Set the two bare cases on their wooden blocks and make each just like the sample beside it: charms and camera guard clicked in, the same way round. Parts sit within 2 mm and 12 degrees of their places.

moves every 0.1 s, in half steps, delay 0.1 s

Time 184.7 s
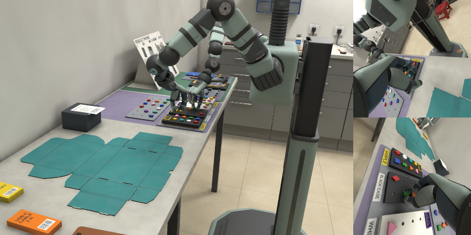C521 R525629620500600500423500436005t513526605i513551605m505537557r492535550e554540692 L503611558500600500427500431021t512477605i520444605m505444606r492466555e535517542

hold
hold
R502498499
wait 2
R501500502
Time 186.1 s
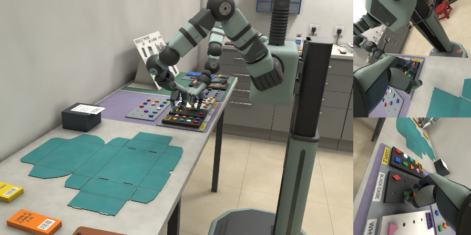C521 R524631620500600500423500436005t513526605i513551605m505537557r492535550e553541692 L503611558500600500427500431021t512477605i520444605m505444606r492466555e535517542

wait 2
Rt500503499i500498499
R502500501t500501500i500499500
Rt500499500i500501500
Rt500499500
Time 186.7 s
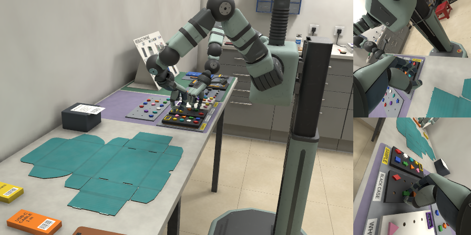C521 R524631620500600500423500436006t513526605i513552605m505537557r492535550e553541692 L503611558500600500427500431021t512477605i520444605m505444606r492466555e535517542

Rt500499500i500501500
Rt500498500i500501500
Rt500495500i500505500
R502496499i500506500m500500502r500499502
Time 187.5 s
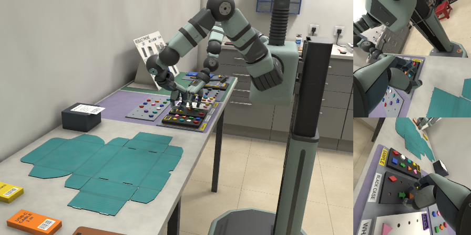C521 R522628620500600500425500434015t513520605i513558606m506536559r492534554e555539692 L503611558500600500427500431021t512477605i520444605m505444606r492466555e535517542

R403502509500470500500
R400504507500470500500
R402504507500470500500e470534473
R402502507501468502500e464538460
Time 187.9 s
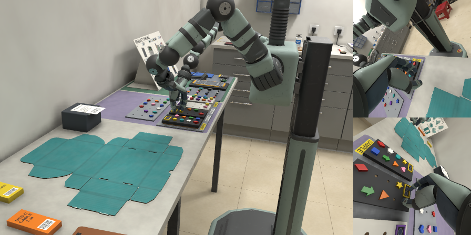C521 R502627621500600500440500420015t513520605i512559606m506537562r492534555e551545692 L503611558500600500427500431021t512477605i520444605m505444606r492466555e535517542

R400502507501468502500e460540445
R400504507501470502500
R410510506500474500500
R424518505498476501500
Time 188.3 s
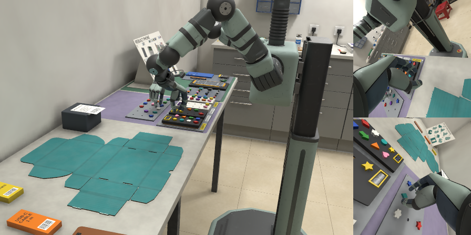C521 R480628622500600500461501408015t513520605i512559606m506537562r492534555e543553680 L503611558500600500427500431021t512477605i520444605m505444606r492466555e535517542

R455526504499486502500
R485530504501496502500
R499520504501500502500
R503506503
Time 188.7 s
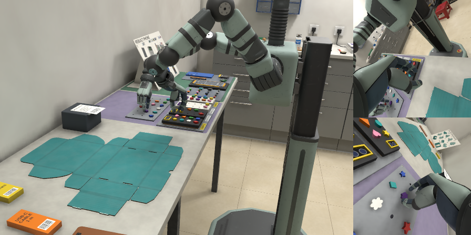C521 R468635622501600500473500404015t513520605i512559606m506537562r492534555e538564669 L503611558500600500427500431021t512477605i520444605m505444606r492466555e535517542

hold
hold
hold
hold
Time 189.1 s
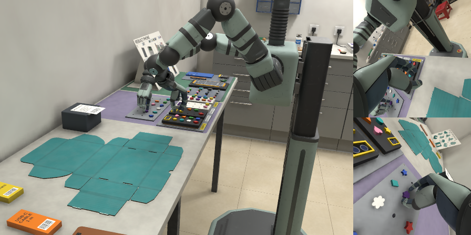C521 R468635622500600500473500404015t513520605i512559606m506537562r492534555e538564669 L503611558500600500427500431021t512477605i520444605m505444606r492466555e535517542

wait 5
R505500503t500504500i500496500
R505502503t500506500i501494500
Rt500506500i501494500
Rt500502499i500497499
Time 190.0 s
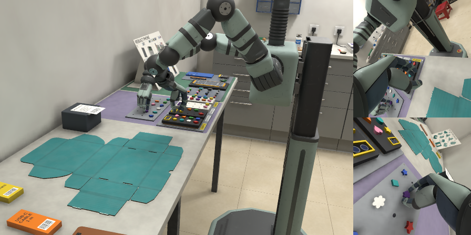C521 R468635623500600500472500404010t513524605i513555606m506537562r492534555e538564669 L503611558500600500427500431021t512477605i520444605m505444606r492466555e535517542

Rt500506498i500493498m500500499r500500499
Rt501507498i501492498m500500497r500500497
Ri501493498
R502500501m500500497
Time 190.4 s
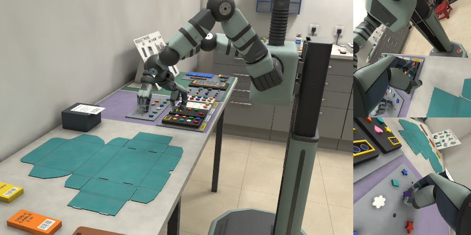C521 R468635623500600500472500404007t513525604i513552605m506537560r492534553e538565669 L503611558500600500427500431021t512477605i520444605m505444606r492466555e535517542

Rt500507498m500500497r500500498
Rr500500498
R504498501
R504486501m500500497r500500498
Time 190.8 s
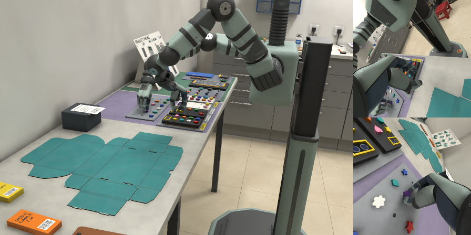C521 R468635623500600500472500404007t513525604i513552605m506537557r492534551e538565669 L503611558500600500427500431021t512477605i520444605m505444606r492466555e535517542

R507472502
R527462507
R551458513r500501499
R576472520
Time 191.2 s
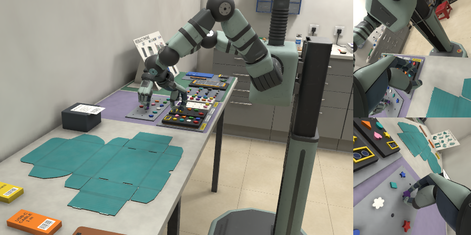C521 R470631623500600500472500404007t513525604i513552605m506537555r492534549e539560672 L503611558500600500427500431021t512477605i520444605m505444606r492466555e535517542

R594488526
R603496525
R604498523
R604498523
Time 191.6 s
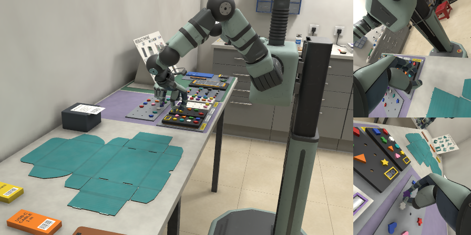C521 R489627628499600500472500404007t513525604i513552605m506537555r492535549e548548688 L503611558500600500427500431021t512477605i520444605m505444606r492466555e535517542

R605498525
R601498526
R593500522499498498500
R571508516
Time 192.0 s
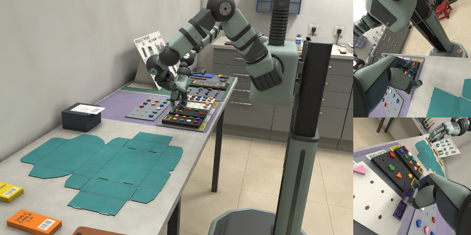C521 R512627634499600500472500404007t513525604i513552605m506537555r492535549e559542701 L503611558500600500427500431021t512477605i520444605m505444606r492466555e535517542

R544516510
R520512505
hold
hold
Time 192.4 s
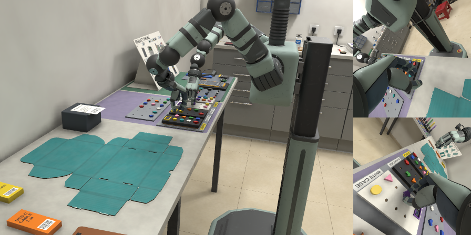C521 R522629636500600500473500404007t513525604i513552605m506537555r492535549e564542706 L503611558500600500427500431021t512477605i520444605m505444606r492466555e535517542

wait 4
R502500499
hold
R500500500
hold
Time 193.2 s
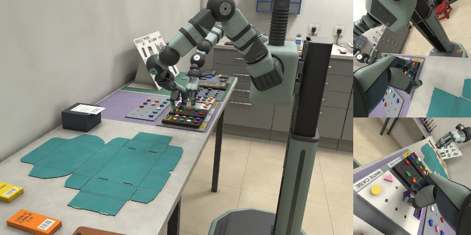C521 R522629636500600500473500404007t513525604i513552605m506537555r492535549e564542705 L503611558500600500427500431021t512477605i520444605m505444606r492466555e535517542

hold
R504500499
hold
R502502499
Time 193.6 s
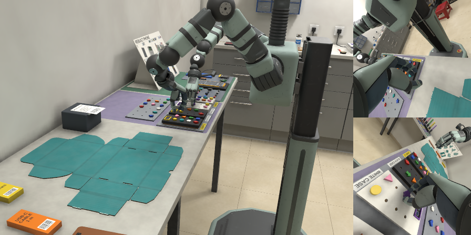C521 R522630636500600500473500404007t513525604i513552605m506537555r492535549e564542705 L503611558500600500427500431021t512477605i520444605m505444606r492466555e535517542

hold
R502502501
R502502501
R502504499
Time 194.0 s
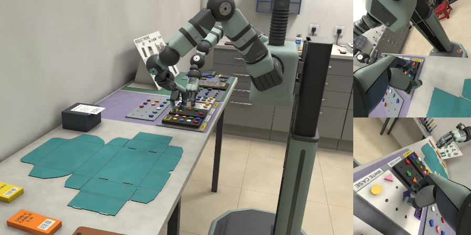C521 R522630636500600500473500404007t513525604i513552605m506537555r492535549e563542705 L503611558500600500427500431021t512477605i520444605m505444606r492466555e535517542

hold
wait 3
R502500501t500503499i500497499
Rt501500500i500499500
Rt500499500i500501500
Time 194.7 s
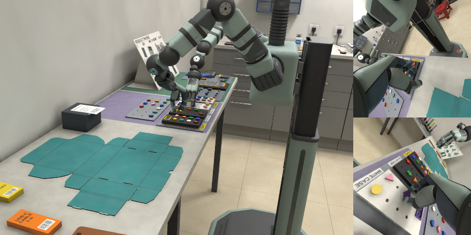C521 R522631636500600500473500404007t513525604i513553605m506537555r492535549e563543705 L503611558500600500427500431021t512477605i520444605m505444606r492466555e535517542

hold
Rt500499500i500501500
Rt500499500i500501500
Rt500497500i500503500
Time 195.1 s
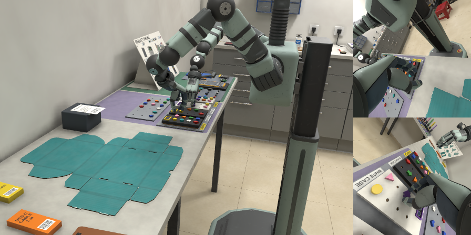C521 R522631636500600500473500404010t513523604i513554605m506537555r492535549e563543705 L503611558500600500427500431021t512477605i520444605m505444606r492466555e535517542

R502496499
R499482502500502500500i500503500m500499502r500499503
R488470508500506500500i500502500m500500505r500499505
R462478521500514500500t500499500
